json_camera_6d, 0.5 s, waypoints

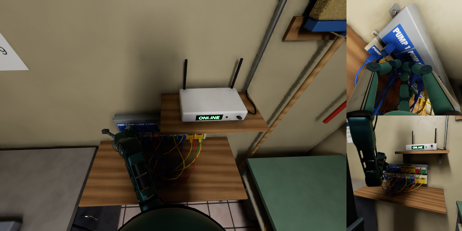R -210 80 758, 2 -29 96, 89 -43 -15, 8, tips 0 -17 151, 2 1 149, -15 9 151. Base. Camera 1678, 0 -68 -73
{"arm": {"position": [-0.210, 0.080, 0.758], "rotation": [-0.454, -0.855, -0.250, 0.891, -0.428, -0.154], "gripper": 0.008, "thumb": [0.000, -0.017, 0.151], "index": [0.002, 0.001, 0.149], "middle": [-0.015, 0.009, 0.151]}, "base": [0.000, 0.000, 0.000]}

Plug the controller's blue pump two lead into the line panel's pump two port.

{"arm": {"position": [-0.206, 0.104, 0.752], "rotation": [-0.485, -0.746, -0.456, 0.875, -0.420, -0.243], "gripper": 0.015, "thumb": [0.000, -0.019, 0.151], "index": [0.008, 0.005, 0.151], "middle": [-0.017, 0.010, 0.150]}, "base": [0.000, 0.000, 0.000]}
